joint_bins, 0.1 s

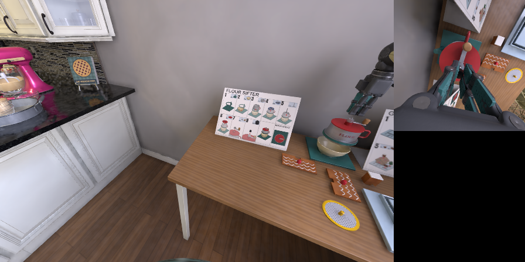R joints 119 31 55 50 -59 -92 -77, 959 -402 1087, 0 0 -100, -100 3 0, 13. Torso joints 532. Base. Camera 131 34 1397, 75 32 -58, 39 -92 0

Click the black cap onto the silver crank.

128 129 127 130 128 129 128 0 128 128 128 128
